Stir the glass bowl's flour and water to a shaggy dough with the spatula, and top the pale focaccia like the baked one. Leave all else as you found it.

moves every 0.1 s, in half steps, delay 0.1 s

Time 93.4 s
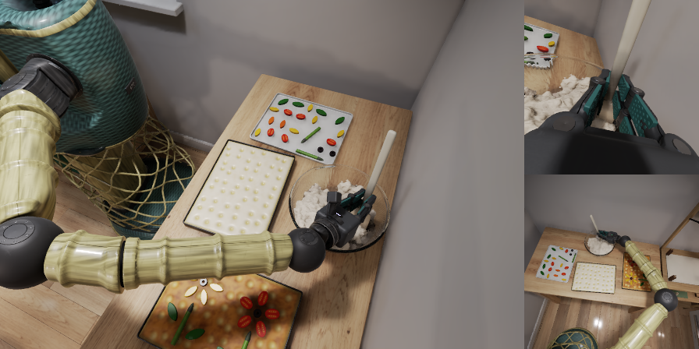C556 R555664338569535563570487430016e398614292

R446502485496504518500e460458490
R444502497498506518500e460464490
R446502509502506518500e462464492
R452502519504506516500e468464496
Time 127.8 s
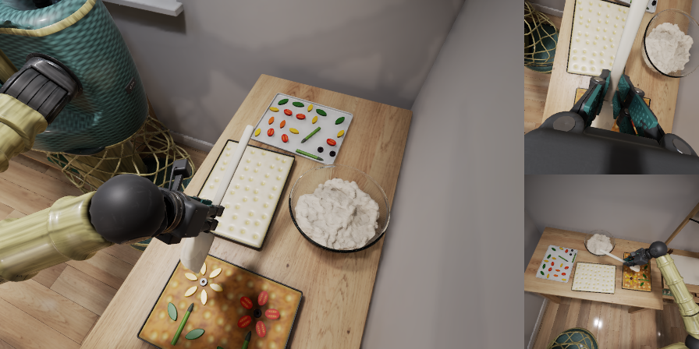C556 R466634315521590538589499453016e337616278

R410554455478494512500
R403558451476496514500
R403562451476494512500
R405562453476494512500
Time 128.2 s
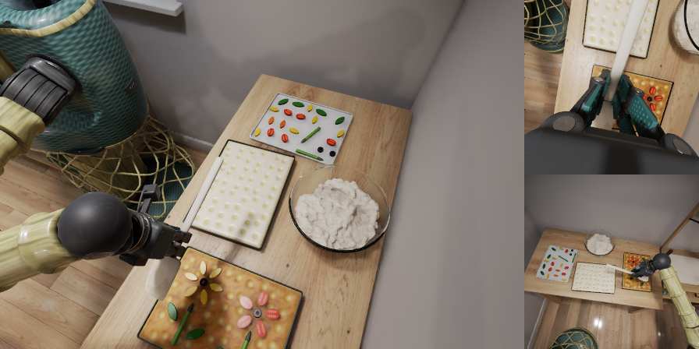C556 R446647305512596524590499457016e323629278

R414564457480494512500
R422566461482496510500
R432568465484496508500
R438570469486496506500
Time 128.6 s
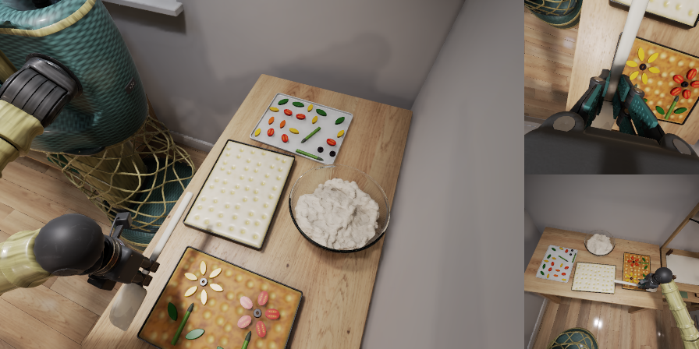C556 R428661295505599510592499461016e309642280

R442572473488498506500
R446572475490498506500
R458572480492498504500
R474570490
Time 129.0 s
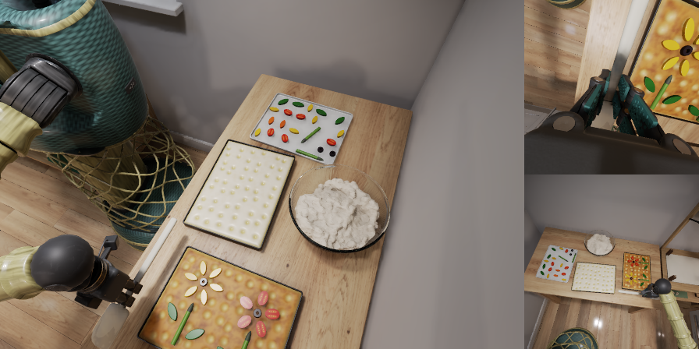C556 R415678288501600502593500463016e298652285

R490560496
R498550500498500500500
R500538504
R500528504
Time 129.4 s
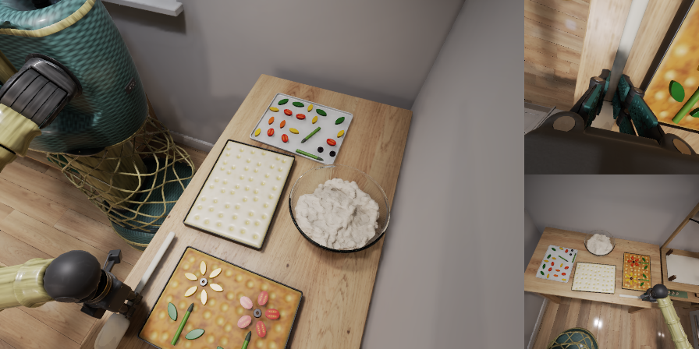C556 R413691287500600500593500463016e294654286

R500512504
R500502502
hold
hold
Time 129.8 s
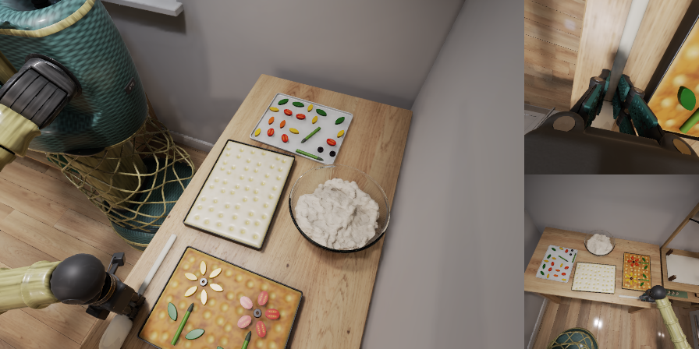C556 R413693287501600501593499463016e294655286

hold
R500500502
hold
hold
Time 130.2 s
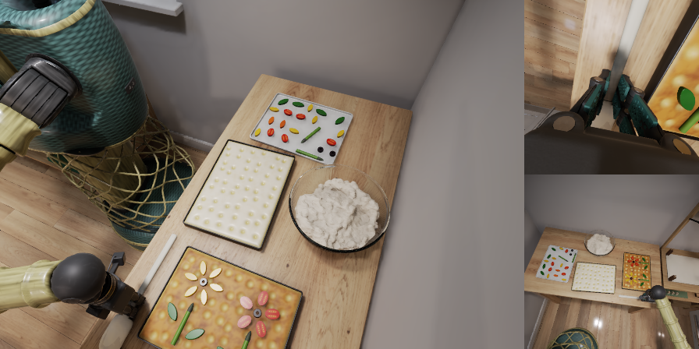C556 R413693288501600500593500463016e294655286

hold
R500500500498500502516
hold
R502498502500500500500
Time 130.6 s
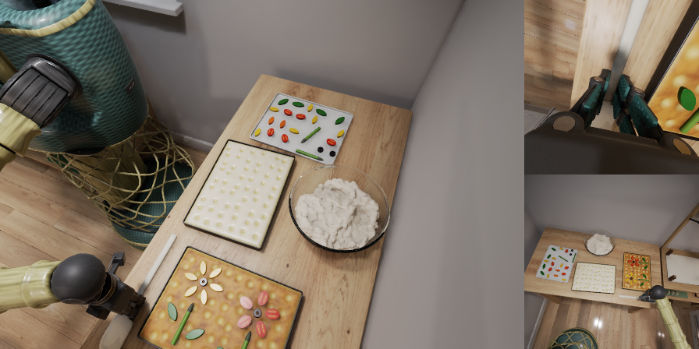C556 R413694287500600500593500463031e294654286

hold
R500498502
R500486502
R500468502
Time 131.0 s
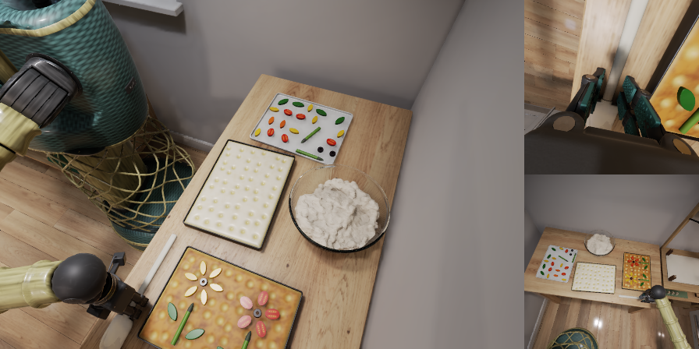C556 R413693287500600500593500463033e294654286

R504444506500496500500
R510424514498488500500
R524422534498474500500
R543434554500456502500
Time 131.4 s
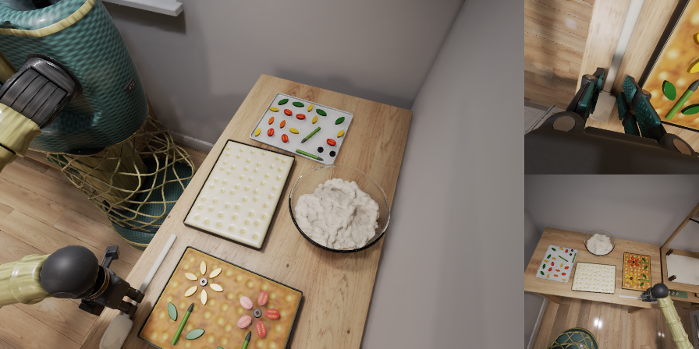C556 R414682288501600500594499467033e297652285

R553444565500446502500
R557448571500442500500
R555448571500442500500
R555450569500442500500
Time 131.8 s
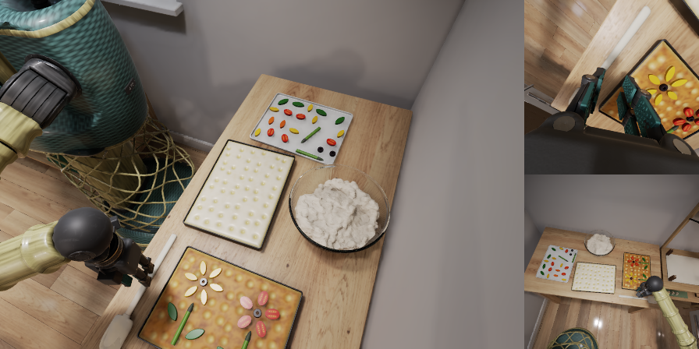C556 R426668303500600500599500510033e314637279

R555450567500442500500
R555452565500444500500
R555452563500444500500
R553452561502444500500
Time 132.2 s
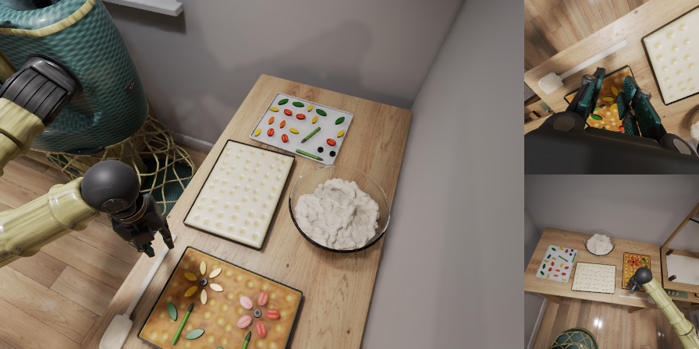C556 R436658316500600499588500547033e326627277

R553452563502442500500
R555450567500442498500e574444507
R553450567500444498500
R551452565500446500500
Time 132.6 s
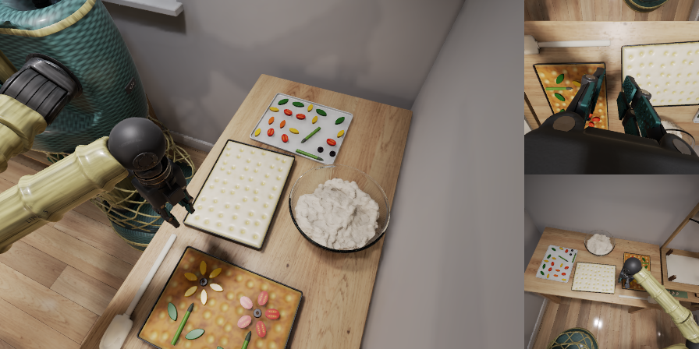C556 R448648330500600500560500580033e342613278

R543460552500456500500
R532472540500466500500
R518482522502480500500
R506492508
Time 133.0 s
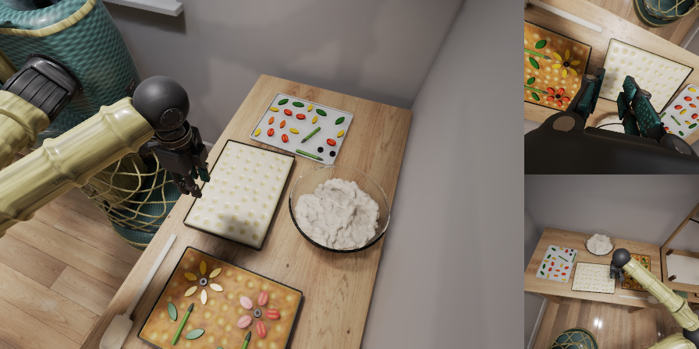C556 R458639342500600500527501596033e357601282

R500498502500500498500
hold
hold
hold
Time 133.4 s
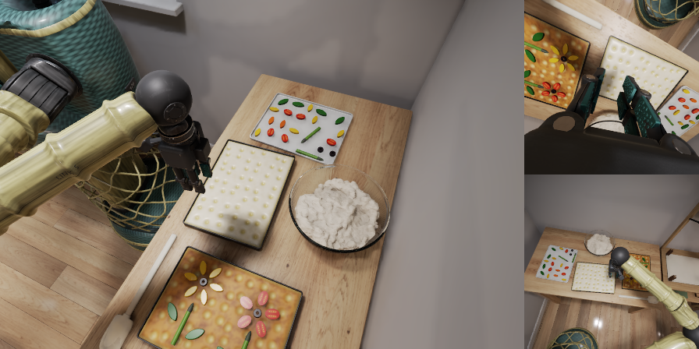C556 R458638343500600500526500597033e357601282

hold
hold
hold
hold
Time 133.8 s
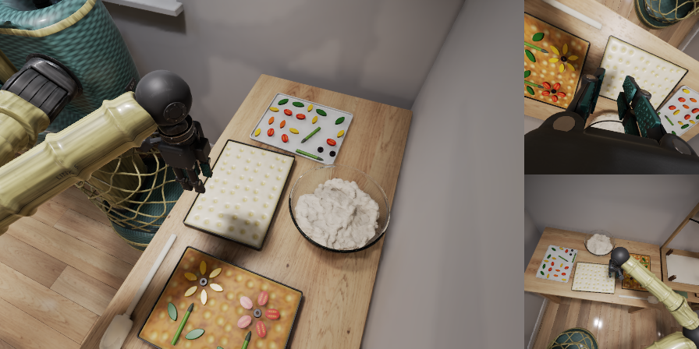C556 R458638343500600500526500597033e357601282

hold
hold
hold
hold
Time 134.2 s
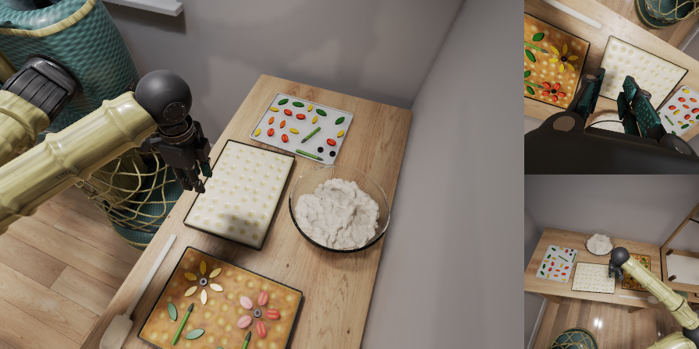C556 R458638343500600500526500597033e357601282

hold
hold
R508510518500492500500
R518520538500480500500
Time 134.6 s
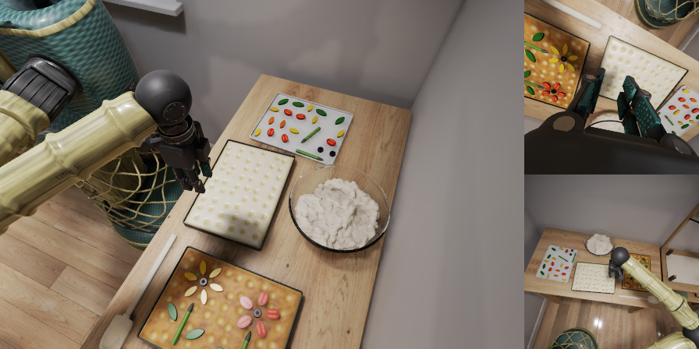C556 R459638343501600500525500597033e358601282

R533532564500470500500e556488513
R543542582500460500500e576484521
R549550595500454500500e588480527
R551552599500450500500e596482533
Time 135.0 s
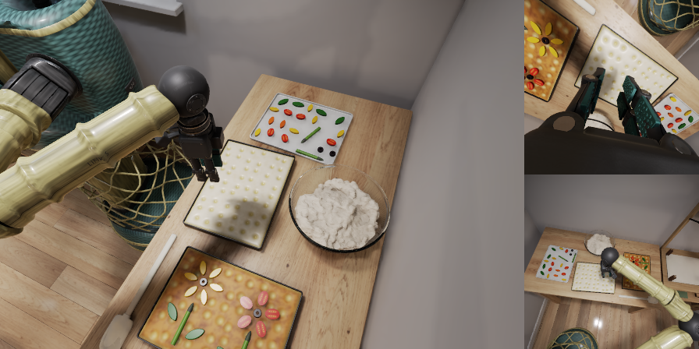C556 R466646358500600500500500600033e373597287

R553554601500448500500e600488537
R553556603500450498500e602492543
R553554603500450498500e603496547
R553554601502450498500e603502553
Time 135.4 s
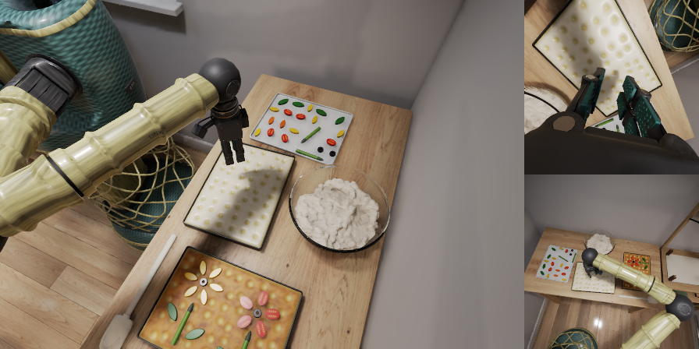C556 R477659380500600499463500593033e396595296

R553554601502450500500e601508557
R551554601500448500500e599510561
R553554603500448498500e599516567
R553554601500450498500e595522569
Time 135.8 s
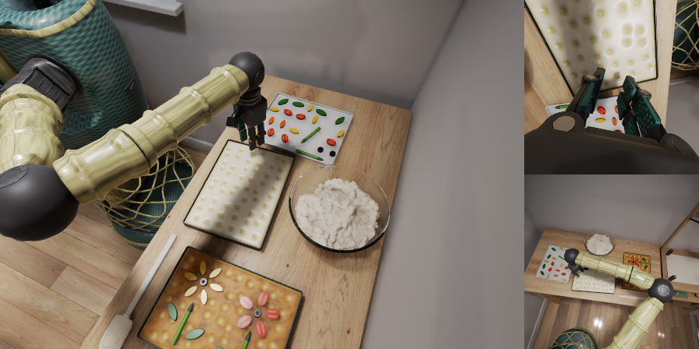C556 R487669399499600500434500575033e413596307

R549552595502452498500e585526567
R545546586502458498500e573524563
R535534566502468498500e555520551
R522522544500478498500e534514534
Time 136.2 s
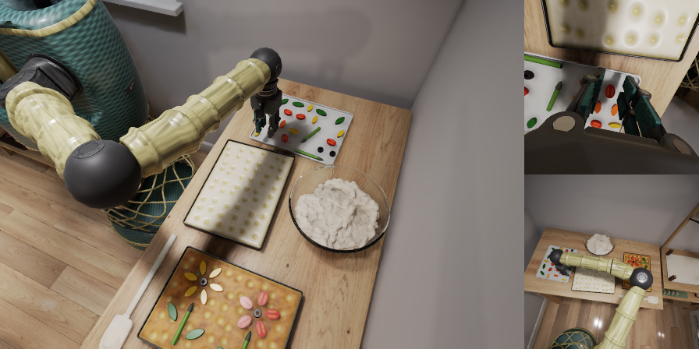C556 R499681422499600500410499544033e435602325

R510510520500488498500
hold
R500498500
hold
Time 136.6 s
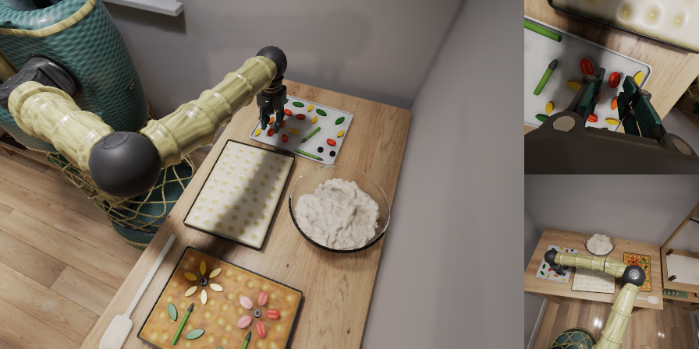C556 R501683426500600500407500537033e437603327

hold
hold
hold
R498514502500496500500
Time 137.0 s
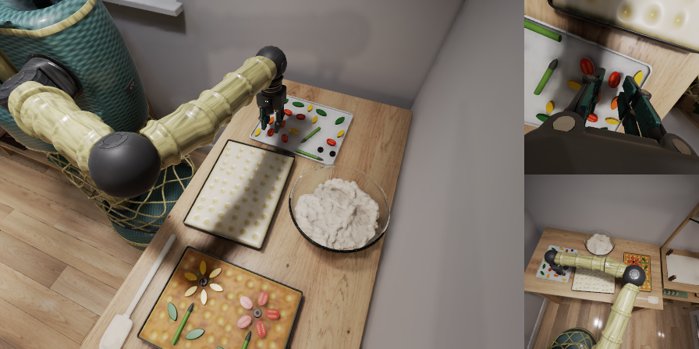C556 R501683426500600500407500537033e437603327

R496530504500494500500
R496536504500494500500
R496530502e504518498
R498516500
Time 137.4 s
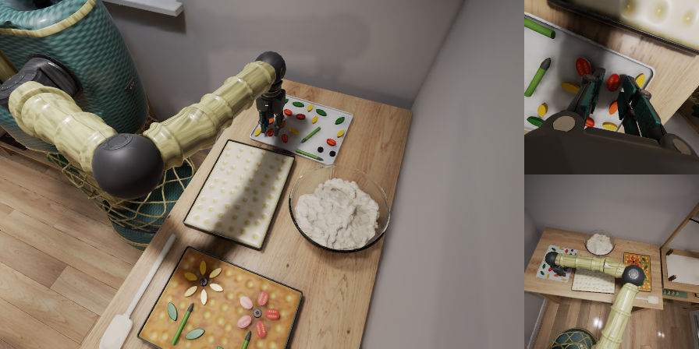C556 R500689427500600500406500534033e438606327

hold
hold
hold
hold
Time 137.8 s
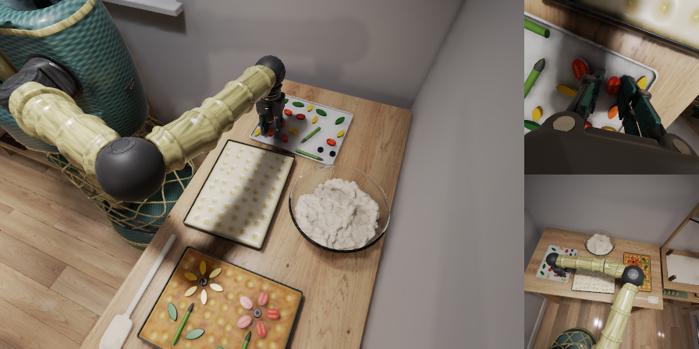C556 R500691426500600500406500534033e438606327

R500502500
R500506502
R500510502
R500510500
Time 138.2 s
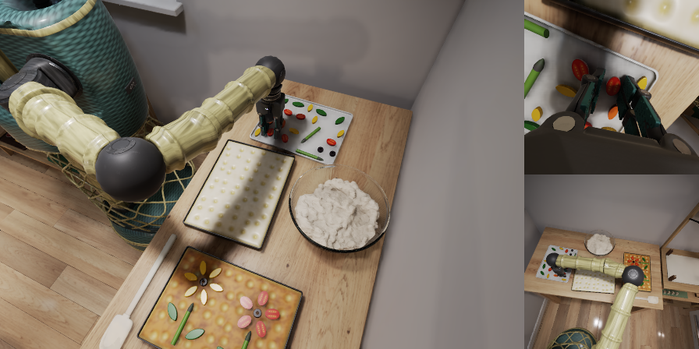C556 R500692427500600500406500534033e439607327

R498510500
R498510500
R500512500
R500500500
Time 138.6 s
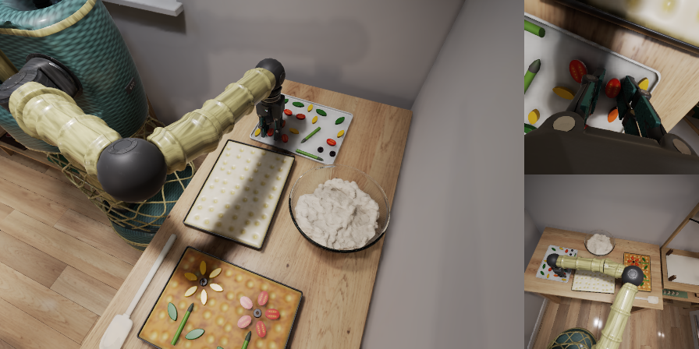C556 R500693426500600500406500534033e439607327

hold
hold
hold
hold
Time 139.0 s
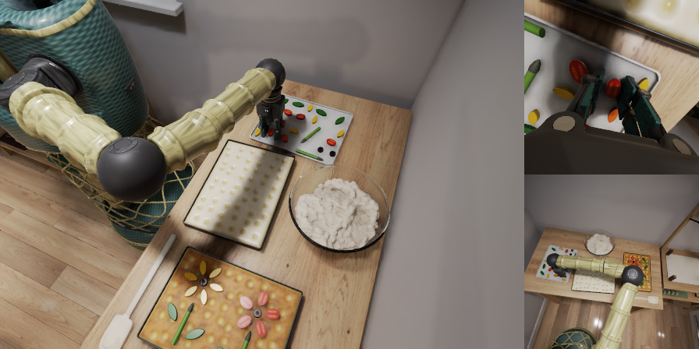C556 R500693426500600500406500534033e439607327

hold
hold
R500500502500500500487
hold
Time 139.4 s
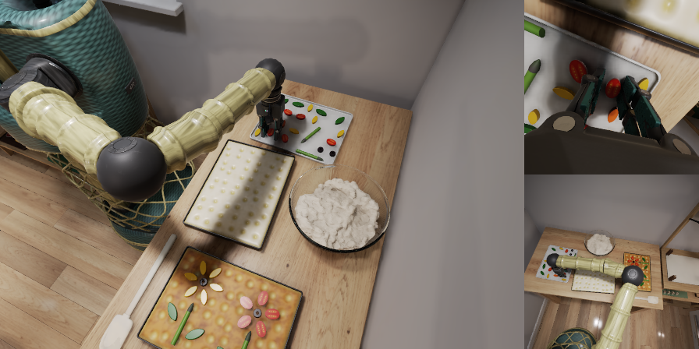C556 R500693426500600500406500534033e439606327

hold
hold
R500494500
R500476500
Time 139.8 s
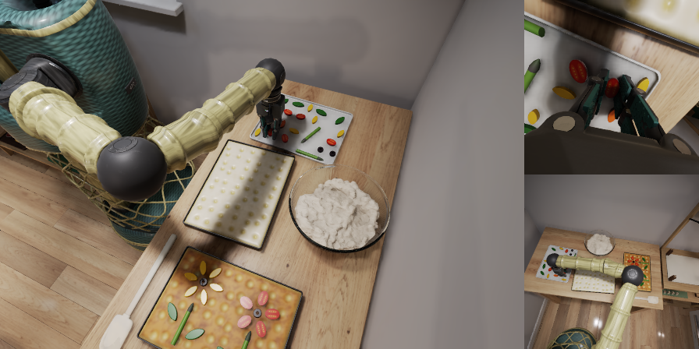C556 R500693427500600500406500534021e439606327

R498456494500498500500e488482492
R492442472500496500500e472478474
R483444444500494500500e454480454
R477460412500492500500e435490435
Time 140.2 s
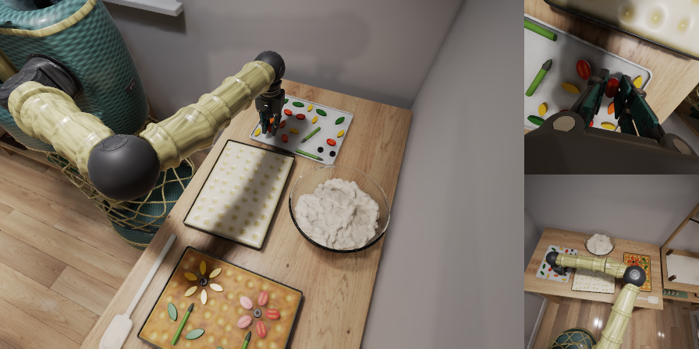C556 R499683422500600500405500532021e432602322

R473482390500490500500e421502423
R469494382500488500500e415512421
R469496382498486502500e415516427
R471496382498488502500e413516433
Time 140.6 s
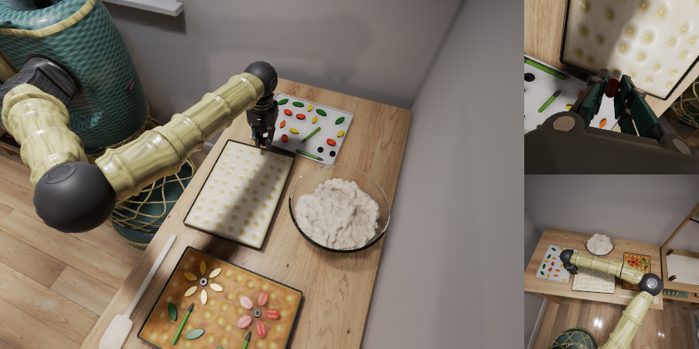C556 R494679401501600501403501525021e419603308

R471498382500488500500e411518439
R469500382500488500500e409520443
R469502384498488502500e413524449
R471504384498488502500e411524453
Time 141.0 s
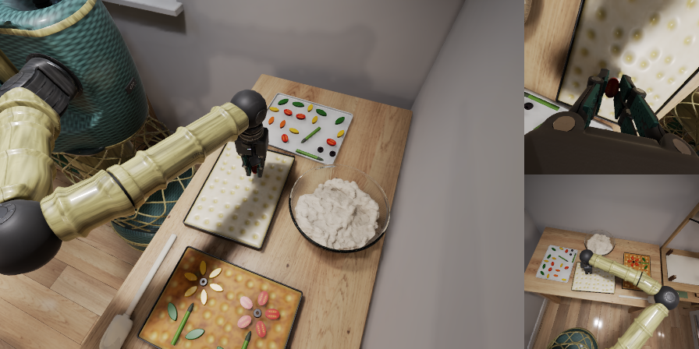C556 R486679372501600501401500515021e394609291

R471508386498488500500e416524461
R473510394498488500500e422522467
R477510410498490500500e436520475
R483508434498494500500e452516483
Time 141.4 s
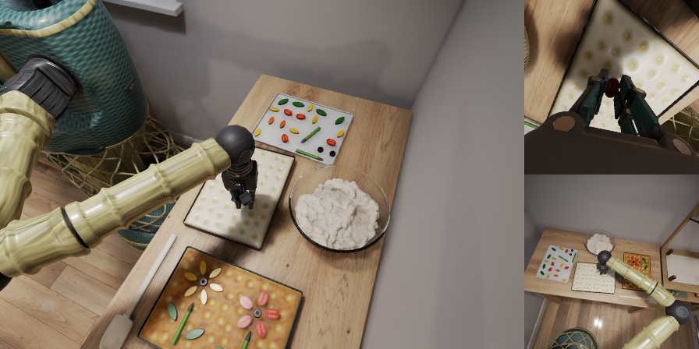C556 R480681347500600501400500505021e376614283

R490506458498496500500
R496502482
hold
hold
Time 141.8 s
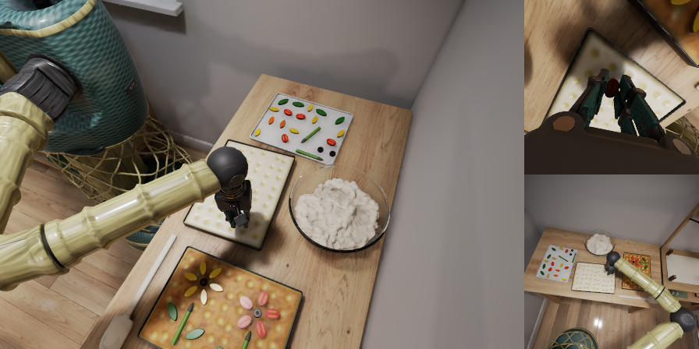C556 R478682339501600500400501503021e372615282

hold
hold
hold
hold
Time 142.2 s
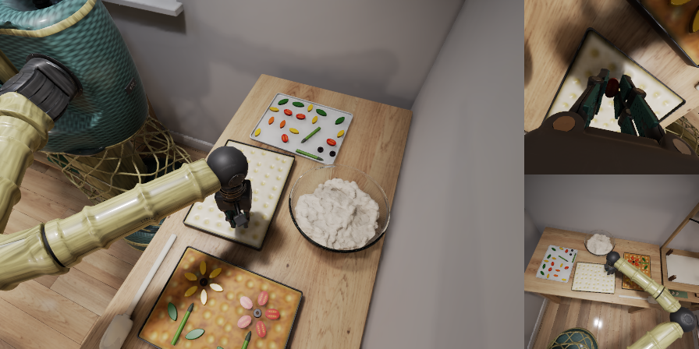C556 R478682340500600500400500503021e372615282

R500506502
R500514500
R500518500
R500516500
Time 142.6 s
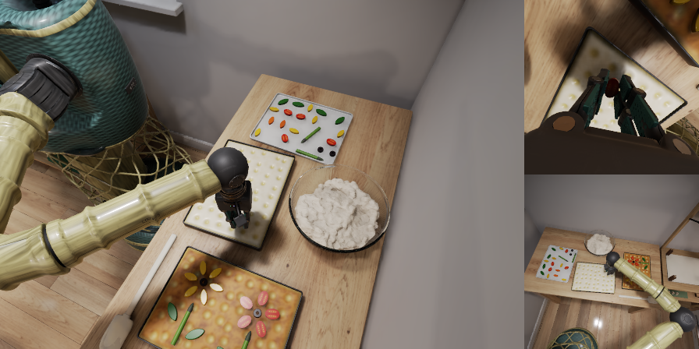C556 R478684339500600500400500503021e373616282

R500508502
hold
hold
hold
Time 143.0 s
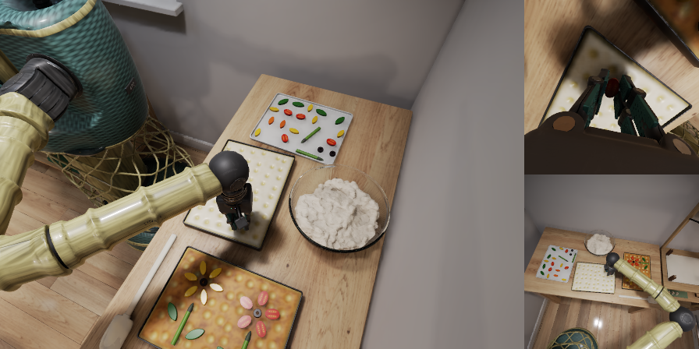C556 R478686340500600500400500503021e373616282

hold
R500502500
R500506500
R500508502
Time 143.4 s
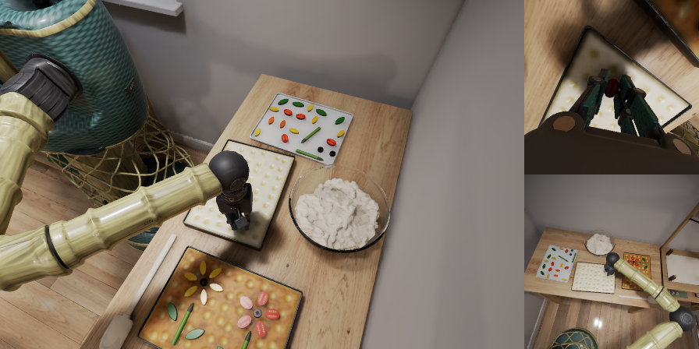C556 R478686340501600500400501503021e373616282

R500510502
R500510502
R500508502
R500510502
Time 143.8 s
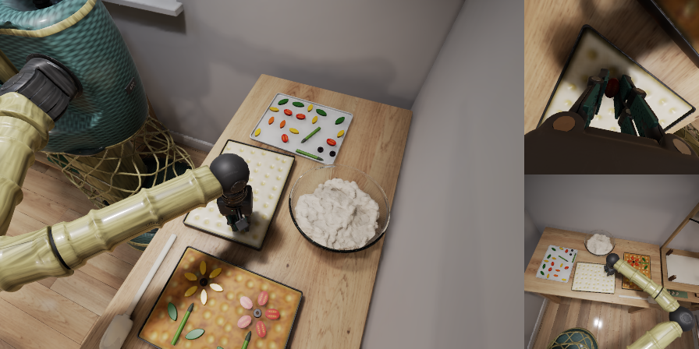C556 R478688340501600500400501503021e373616282

R500500502
hold
hold
hold
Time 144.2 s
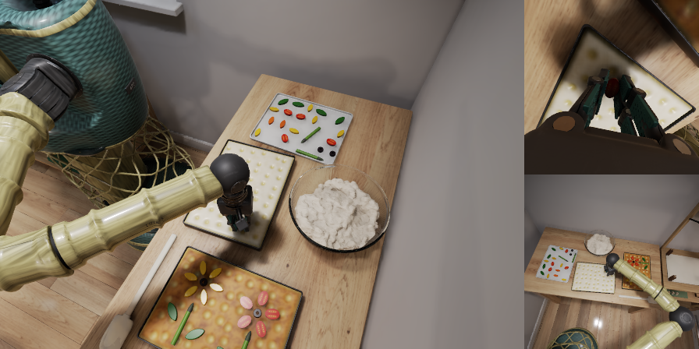C556 R478688340500600500400500503021e373616282

hold
hold
hold
R500500500500500500506
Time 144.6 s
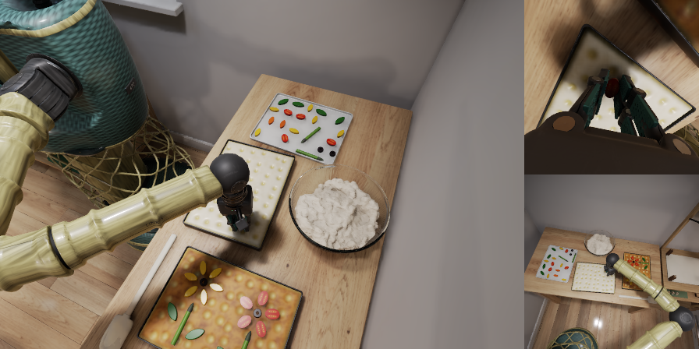C556 R478688340500600500400500503021e373616282

hold
hold
hold
R500496502
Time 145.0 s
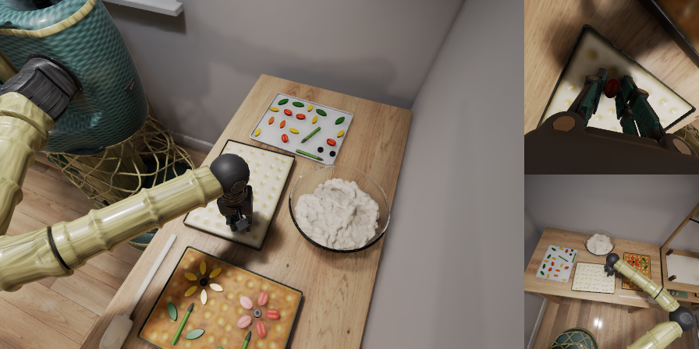C556 R478688339500600500400500503027e373616282

R500480502
R504462508
R526458534500496500500
R553466561500492500500e570478525
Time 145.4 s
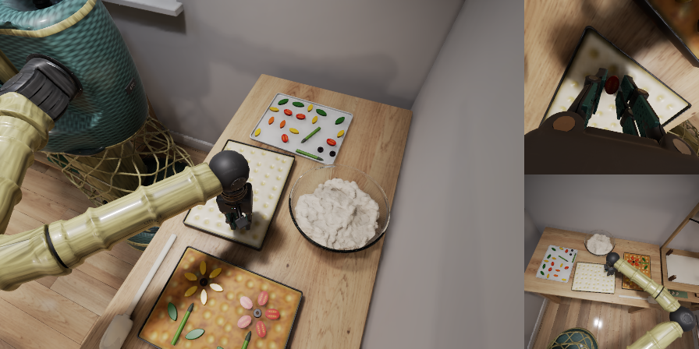C556 R479683341501600500400501503027e376613284

R573480581500488502500
R579492589500488502500
R579494593502488500500e605480553
R581496595502486498500e601490555
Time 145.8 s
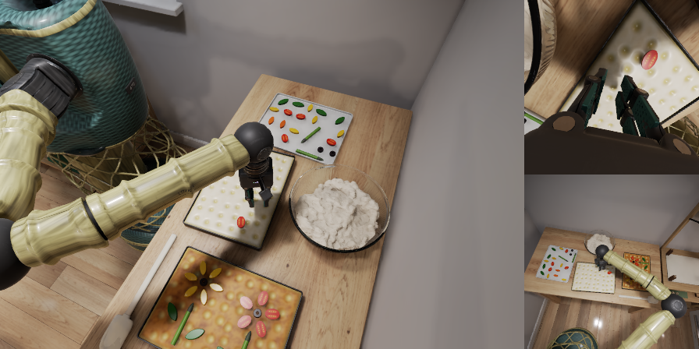C556 R493679356499600500400499495027e393609291

R581498595502486498500e601494561
R583500595502488498500e599494567
R583500593502488498500e595492573
R581502593500488498500e589496575
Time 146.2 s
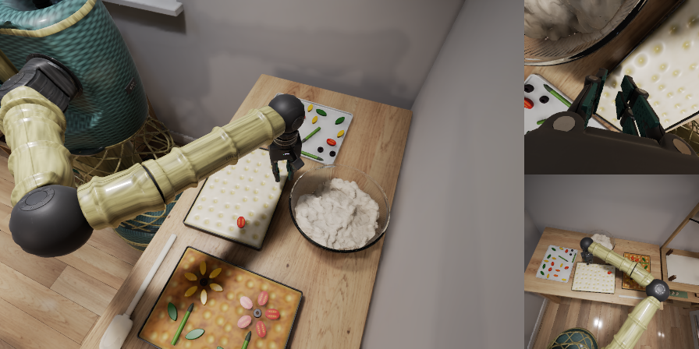C556 R511679377499600502401500485027e415607304

R581506593500488498500e587504579
R581512593502488498500e583512581
R575516585502488498500e575514579
R567516575502490498500e565512575
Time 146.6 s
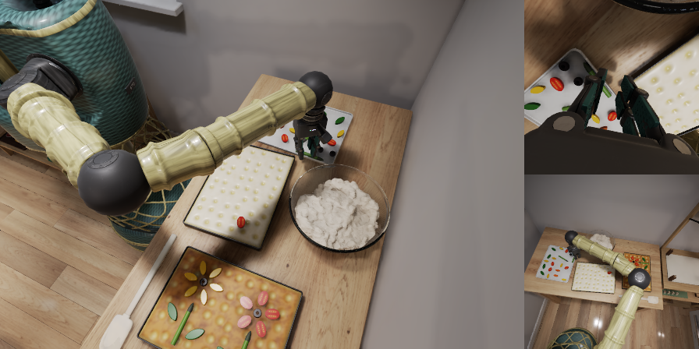C556 R531681400499600502403499475027e439608327

R551514557500492498500e547514558
R534510538500494498500
R516504516
R504500504
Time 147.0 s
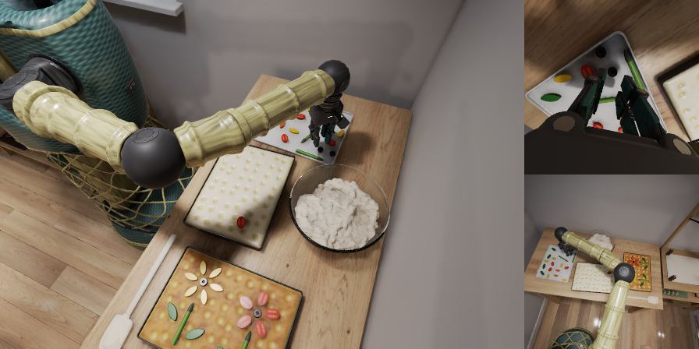C556 R540683410499600502405499470027e446610336

hold
hold
hold
hold
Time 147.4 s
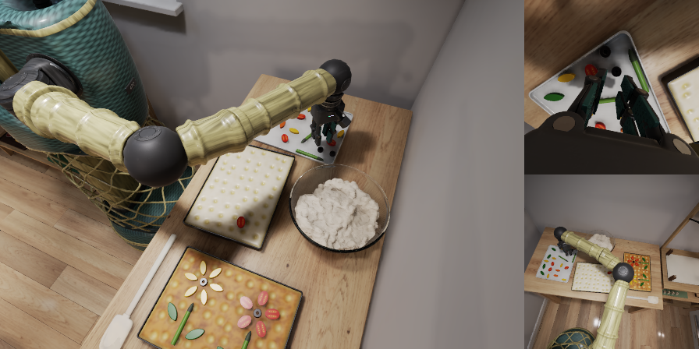C556 R541683411499600503405500469027e446610337

hold
R500500498
hold
hold
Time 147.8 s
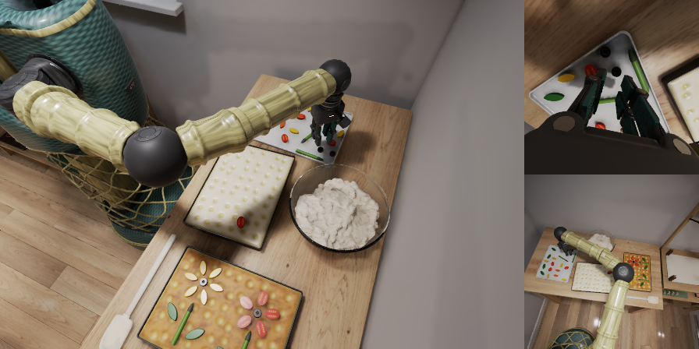C556 R541683411499600503405500469027e446610336

hold
hold
hold
hold
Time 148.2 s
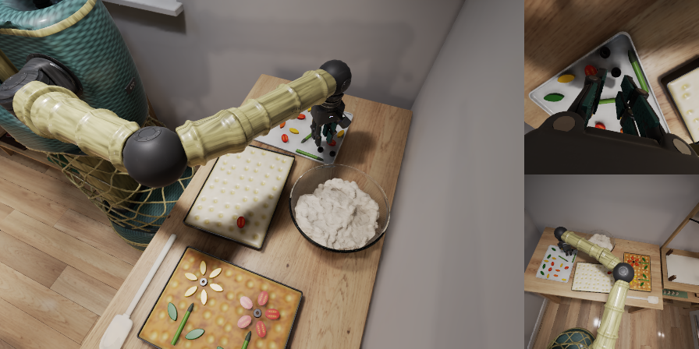C556 R541683411499600503405500469027e446610336

R498512500
R496524500
R496530500
R498530500
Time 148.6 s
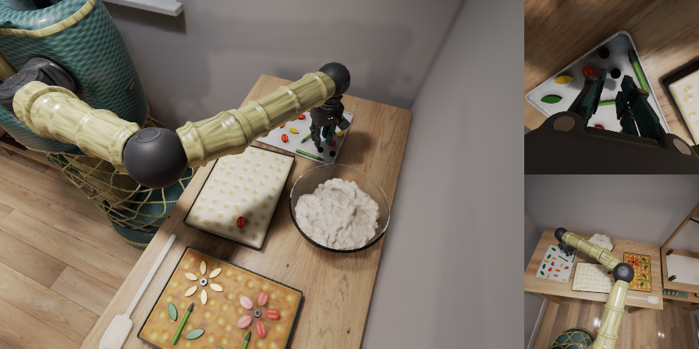C556 R540687410499600503405500469027e446611336

R500528500e502518498
R500524500e502518498
R500514500
R500504500
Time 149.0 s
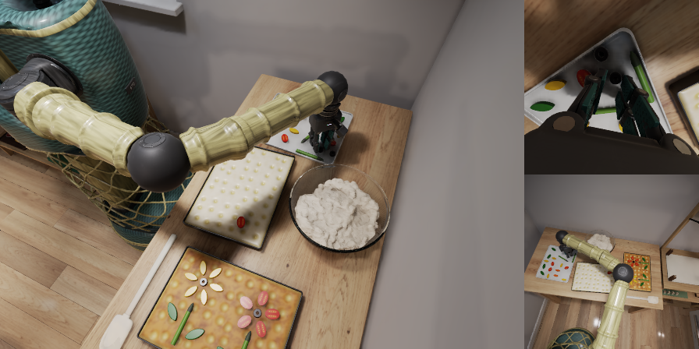C556 R540693410499600503405500469027e447614336

hold
hold
hold
hold
